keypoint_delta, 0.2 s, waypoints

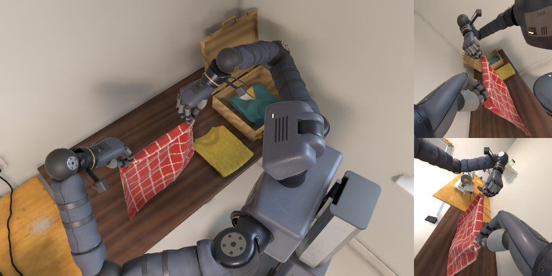R -23 892 686, -17 98 -11, -83 -20 -52, 0, tips 14 41 125, 20 52 126, 4 47 125, -13 47 122, -27 49 109. L -208 892 520, 12 98 16, -61 20 -77, 0, tips 20 -54 120, 22 -61 126, 7 -46 124, -12 -49 122, -28 -52 109. Base. Camera 1266, 3 82 57, 100 -4 0

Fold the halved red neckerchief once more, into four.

R502513498505501503497500498t503519492i499487495m501495497r500500500l500501500 L502513498499500499499500499t500475483i498521491m499507496r500500500l501500500
